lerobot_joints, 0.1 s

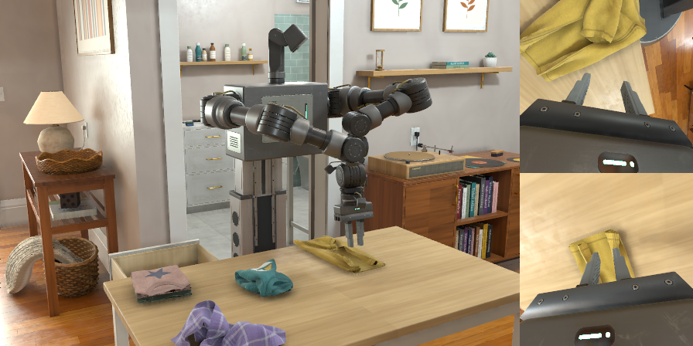R joints 91 -2 -113 75 -66 -2 -7, 573 -20 888, 14 0 -99, -10 -100 -2, 24. L joints 99 13 -112 121 -68 -2 70, 401 97 942, -2 -1 -100, -80 60 1, 56. Torso joints 780. Base. Camera 1855 -1007 1445, -87 45 -21, 46 89 -1
{"right_j1.pos": 90.5, "right_j2.pos": -1.6, "right_j3.pos": -113.5, "right_j4.pos": 74.7, "right_j5.pos": -65.5, "right_j6.pos": -1.5, "right_j7.pos": -6.7, "right_grip.pos": 22, "left_j1.pos": 99.3, "left_j2.pos": 12.6, "left_j3.pos": -111.7, "left_j4.pos": 121.4, "left_j5.pos": -67.5, "left_j6.pos": -1.5, "left_j7.pos": 69.6, "left_grip.pos": 51, "t1.pos": 779.8, "forward.pos": 0.0, "left.pos": 0.0, "turn_left.pos": 0.0}

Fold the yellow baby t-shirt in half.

{"right_j1.pos": 90.1, "right_j2.pos": 0.4, "right_j3.pos": -111.4, "right_j4.pos": 72.9, "right_j5.pos": -67.7, "right_j6.pos": 1.8, "right_j7.pos": -2.2, "right_grip.pos": 24, "left_j1.pos": 98.4, "left_j2.pos": 15.9, "left_j3.pos": -111.7, "left_j4.pos": 118.0, "left_j5.pos": -66.4, "left_j6.pos": -0.6, "left_j7.pos": 68.0, "left_grip.pos": 51, "t1.pos": 779.8, "forward.pos": -0.2, "left.pos": 0.0, "turn_left.pos": 0.0}
